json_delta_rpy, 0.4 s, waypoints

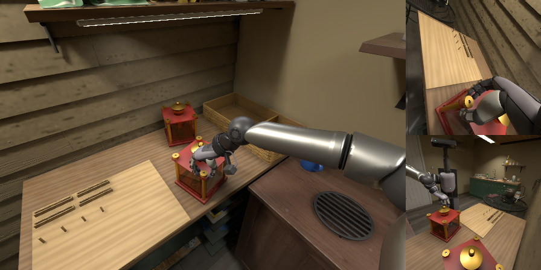R 512 -15 156, -2 -2 -100, 41 91 -2, 31, tips 12 17 104, 20 61 105, 5 61 105, -9 34 55. Base. Camera 137 -4 593, 79 -2 -61, -2 -100 0

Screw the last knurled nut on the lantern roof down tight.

{"arm": {"position": {"x": 0.3, "y": -0.2, "z": 0.5}, "rotation": {"roll": 0.7, "pitch": -0.3, "yaw": 58.1}, "grip": 0.39, "thumb": {"thumb_x": 0.2, "thumb_y": -0.2, "thumb_z": 0.0}, "index": {"index_x": 0.0, "index_y": 0.1, "index_z": 0.0}, "middle": {"middle_x": 0.0, "middle_y": -0.1, "middle_z": 0.0}, "ring": {"ring_x": 0.0, "ring_y": 0.3, "ring_z": -0.6}}, "base": {"forward": 0.1, "left": 0.5, "turn_left": 0.0}}
